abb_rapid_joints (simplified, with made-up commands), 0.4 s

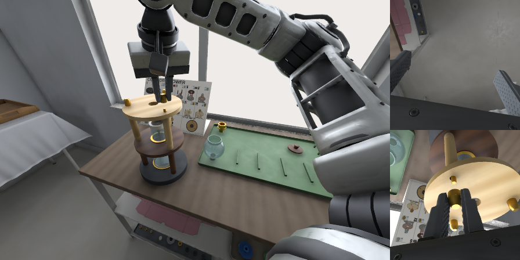R joints 117 38 -83 104 95 -102 74, 450 -147 339, 36 -6 -93, 14 99 0, 17. L joints 170 46 -128 91 -39 115 -121, 308 274 470, 0 -1 -100, -34 94 -1, 110. Torso joints 354. Base. Head -31 35. Camera 116 -45 465, 71 -42 -57, -51 -86 0
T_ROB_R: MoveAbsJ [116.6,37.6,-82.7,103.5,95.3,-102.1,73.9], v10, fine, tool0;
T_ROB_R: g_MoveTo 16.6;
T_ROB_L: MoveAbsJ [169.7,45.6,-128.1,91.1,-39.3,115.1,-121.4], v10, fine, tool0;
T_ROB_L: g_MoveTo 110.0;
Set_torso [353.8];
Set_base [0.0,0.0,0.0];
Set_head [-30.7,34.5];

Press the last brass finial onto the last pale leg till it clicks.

T_ROB_R: MoveAbsJ [116.3,37.7,-82.8,104.0,95.0,-101.9,73.8], v10, fine, tool0;
T_ROB_R: g_MoveTo 8.0;
Set_base [0.0,0.1,0.0];
